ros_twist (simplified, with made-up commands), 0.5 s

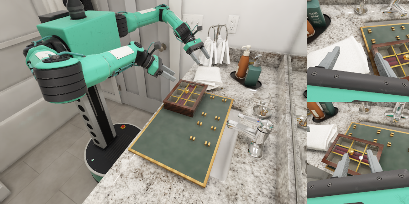R 533 46 194, 70 39 -60, 48 -88 0, 42. L 598 326 168, 74 -27 -62, -34 -94 0, 82. Base. Camera 822 -574 599, -43 65 -63, 86 50 -7

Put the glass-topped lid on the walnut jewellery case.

finished: true
